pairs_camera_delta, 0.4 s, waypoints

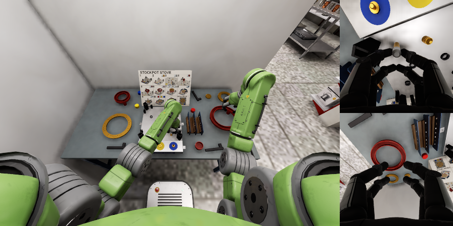R 342 -29 660, 9 34 94, -95 -27 19, 30, tips 18 -23 146, 18 23 147, -18 23 147, -18 -23 147. L 17 116 823, 0 57 82, -94 -29 21, 13, tips 18 15 147, 18 -14 146, -18 -6 143, -18 6 143. Base. Head 0 55. Camera 827, 0 -57 -82

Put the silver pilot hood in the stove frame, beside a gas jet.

R: position x=+0 y=+0 z=+0 rotation rx=+0.0 ry=-0.2 rz=-0.3 grip=+1 thumb thumb_x=+0 thumb_y=+0 thumb_z=+1 index index_x=+0 index_y=+0 index_z=+0 middle middle_x=+0 middle_y=+0 middle_z=+0 ring ring_x=+0 ring_y=+0 ring_z=+0 | L: position x=+0 y=+0 z=+0 rotation rx=-0.4 ry=-0.3 rz=+0.2 grip=+7 thumb thumb_x=+0 thumb_y=+3 thumb_z=+0 index index_x=+0 index_y=-3 index_z=+0 middle middle_x=+0 middle_y=-4 middle_z=+0 ring ring_x=+0 ring_y=+4 ring_z=+0 | base forward=+0 left=+0 turn_left=-0.1
